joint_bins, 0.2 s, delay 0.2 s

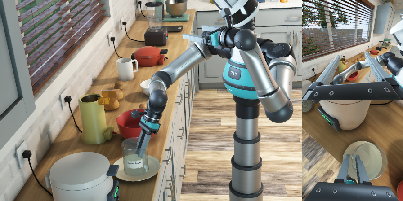R joints 57 21 -62 88 -145 89 62, 533 -70 116, 44 -6 -89, -14 -99 0, 19. L joints 64 37 -8 109 -57 76 -8, 333 56 576, 0 -100 -7, -99 -1 11, 80. Torso joints 395. Camera 1337 1194 1011, -52 -75 -41, -80 60 -7

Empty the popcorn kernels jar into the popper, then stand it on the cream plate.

128 129 128 131 129 130 129 94 128 128 128 128 128 128 128 255 128
